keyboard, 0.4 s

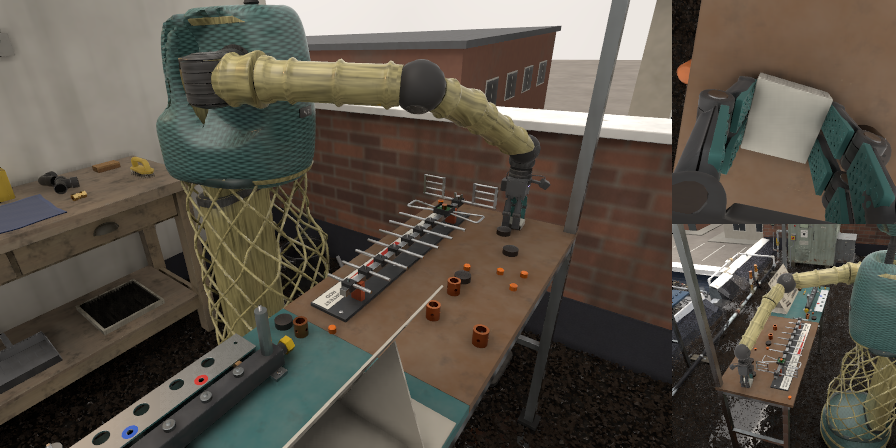R 539 593 1192, 0 100 0, -58 0 -81, 54. Base. Camera 616, -2 44 90, 100 5 0

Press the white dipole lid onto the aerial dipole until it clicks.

> r49 x10
